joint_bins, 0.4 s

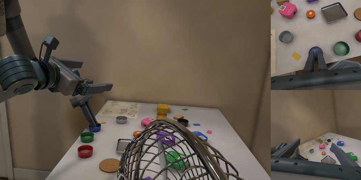R joints -22 16 16 138 -100 56 -25, 434 -184 337, 68 72 -15, 62 -67 -40, 128. L joints 7 30 -48 114 13 -70 27, 461 125 31, 41 -20 -89, -45 -89 -1, 13. Torso joints 874. Base. Camera 380 -888 478, 26 93 -26, 97 -26 4

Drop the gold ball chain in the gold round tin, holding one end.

128 128 128 128 128 128 128 255 129 131 130 140 131 118 130 26 128 128 128 128
